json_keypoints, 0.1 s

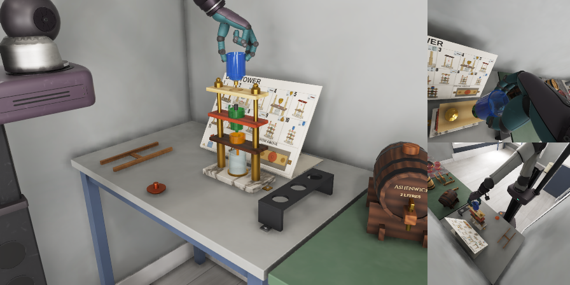R 555 -101 377, -1 -1 -100, 87 -49 0, 48, tips 15 13 124, 24 77 125, 6 77 125, -10 42 56, -22 42 51. Base. Camera -166 -886 526, 58 73 -36, 77 -64 -4
{"arm": {"points": [555.6, -99.3, 497.3, 524.7, -83.8, 377.4, 584.4, -117.4, 377.2], "thumb": [15.4, 13.4, 124.5], "index": [24.2, 77.1, 125.3], "middle": [6.2, 76.7, 125.2], "ring": [-9.9, 42.0, 56.4], "little": [-22.0, 41.7, 51.2]}, "base": [0.0, 0.0, 0.000]}

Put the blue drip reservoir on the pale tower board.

{"arm": {"points": [555.3, -98.0, 473.6, 530.5, -87.5, 353.7, 577.1, -113.7, 353.7], "thumb": [16.3, 35.5, 120.5], "index": [22.7, 66.3, 123.5], "middle": [6.1, 64.2, 122.1], "ring": [-10.0, 41.8, 56.9], "little": [-21.5, 41.3, 52.0]}, "base": [0.0, -0.1, 0.000]}
